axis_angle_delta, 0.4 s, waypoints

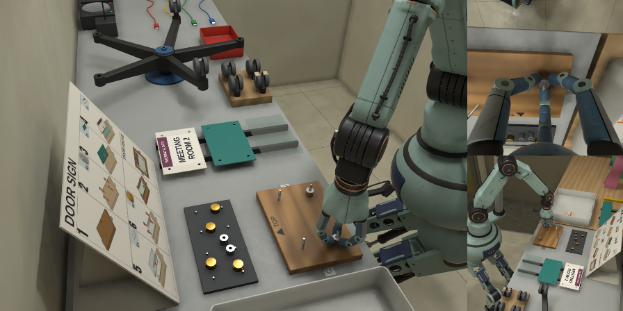R 217 363 35, 0 0 -100, 4 100 0, 12, tips 0 -15 145, 12 7 145, -12 7 145. Base. Camera 330 965 724, 14 -76 -64, -98 -18 1

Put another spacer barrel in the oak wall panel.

position: 0.2 0.0 2.2; rotation: -0.11 0.05 0.99 0.3; gripper: 2.0; thumb: 0.0 -0.3 0.0; index: 0.3 0.2 0.0; middle: -0.3 0.2 0.0
base: 0.0 0.0 0.0
